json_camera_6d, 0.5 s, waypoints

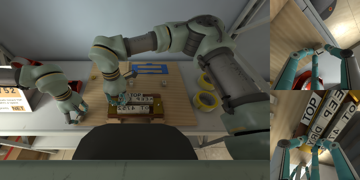R -67 53 492, 9 68 72, -1 73 -69, 18, tips 0 -32 146, 8 5 146, -8 5 146. L -266 115 524, -1 64 77, -16 76 -63, 27, tips 0 39 148, 11 -7 147, -12 -6 146. Base. Head 0 54. Camera 1424, 0 -58 -81
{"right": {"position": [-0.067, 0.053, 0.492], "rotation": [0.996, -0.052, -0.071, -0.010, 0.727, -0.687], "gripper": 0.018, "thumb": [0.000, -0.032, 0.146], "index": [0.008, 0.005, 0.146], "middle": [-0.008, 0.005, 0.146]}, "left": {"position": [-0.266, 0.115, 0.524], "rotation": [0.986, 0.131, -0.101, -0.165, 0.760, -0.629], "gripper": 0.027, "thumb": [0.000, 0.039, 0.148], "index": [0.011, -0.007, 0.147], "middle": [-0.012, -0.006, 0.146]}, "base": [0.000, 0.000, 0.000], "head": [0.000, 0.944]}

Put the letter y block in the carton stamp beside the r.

{"right": {"position": [-0.067, 0.053, 0.492], "rotation": [0.996, -0.052, -0.071, -0.011, 0.727, -0.687], "gripper": 0.037, "thumb": [0.000, -0.044, 0.146], "index": [0.016, 0.009, 0.145], "middle": [-0.016, 0.009, 0.145]}, "left": {"position": [-0.266, 0.115, 0.524], "rotation": [0.986, 0.131, -0.101, -0.165, 0.760, -0.629], "gripper": 0.027, "thumb": [0.000, 0.039, 0.148], "index": [0.011, -0.007, 0.147], "middle": [-0.012, -0.007, 0.146]}, "base": [0.000, 0.000, 0.000], "head": [0.001, 0.943]}
